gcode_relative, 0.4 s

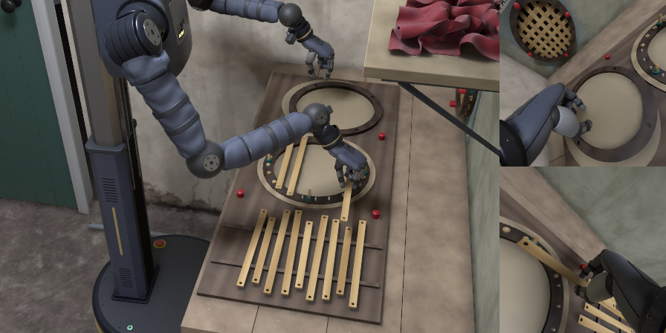R 586 -113 85, -1 -15 -99, 100 -7 0, 6, tips 15 32 125, 16 60 126, 7 45 63, -10 42 56, -22 42 51. L 468 362 124, 0 0 -100, -100 6 0, 12, tips 15 -28 124, 15 -66 126, 6 -44 74, -10 -40 66, -21 -39 60. Base. Camera 541 -1525 1285, -12 76 -63, 99 15 -1

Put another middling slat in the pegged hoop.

T1 G91 G1 X-26.8 Y83.7 Z-1.7 A0.0 B-0.1 C0.5 S0.0
T2 G91 G1 X0.0 Y0.0 Z0.0 A0.0 B0.0 C0.0 S11.9
